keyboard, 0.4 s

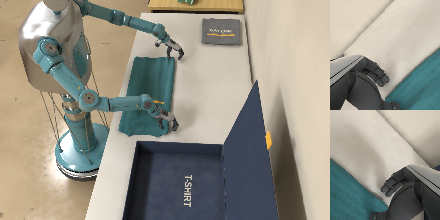R -32 1410 1274, -2 100 0, 100 2 -9, 45, tips 15 17 124, 21 76 125, 4 77 125. L 19 1410 1890, -2 100 0, -100 -2 9, 45, tips 15 -17 124, 21 -76 125, 4 -77 125. Base. Camera 1434, -2 71 71, 100 3 0

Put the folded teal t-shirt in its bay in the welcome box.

R> d6 r7 s1 l2 L> d6 r7 l2
